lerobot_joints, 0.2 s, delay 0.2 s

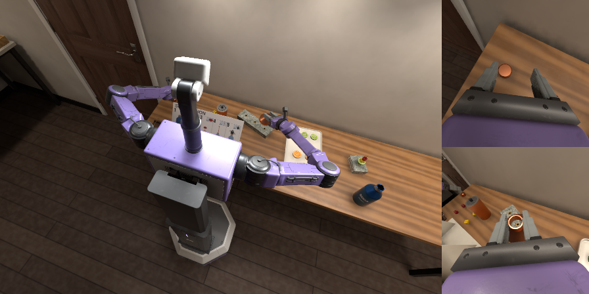R joints 72 74 85 107 132 10 -57, 582 -232 189, 66 62 -41, 65 -75 -8, 31. L joints 91 61 56 88 27 39 72, 634 427 83, 67 18 -72, 26 -97 0, 70. Torso joints 835. Base. Camera -336 -223 1204, 51 15 -85, 33 -94 3
{"right_j1.pos": 72.2, "right_j2.pos": 74.2, "right_j3.pos": 84.9, "right_j4.pos": 107.0, "right_j5.pos": 132.3, "right_j6.pos": 10.2, "right_j7.pos": -57.2, "right_grip.pos": 33, "left_j1.pos": 90.6, "left_j2.pos": 61.5, "left_j3.pos": 56.4, "left_j4.pos": 88.3, "left_j5.pos": 26.6, "left_j6.pos": 39.2, "left_j7.pos": 72.1, "left_grip.pos": 74, "t1.pos": 834.7, "forward.pos": 0.0, "left.pos": 0.0, "turn_left.pos": 0.0}

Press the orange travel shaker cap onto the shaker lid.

{"right_j1.pos": 81.9, "right_j2.pos": 58.9, "right_j3.pos": 78.8, "right_j4.pos": 102.1, "right_j5.pos": 120.1, "right_j6.pos": 23.1, "right_j7.pos": -55.7, "right_grip.pos": 22, "left_j1.pos": 88.0, "left_j2.pos": 60.6, "left_j3.pos": 57.2, "left_j4.pos": 85.2, "left_j5.pos": 24.6, "left_j6.pos": 40.7, "left_j7.pos": 76.3, "left_grip.pos": 74, "t1.pos": 834.3, "forward.pos": 0.1, "left.pos": 0.0, "turn_left.pos": 0.0}
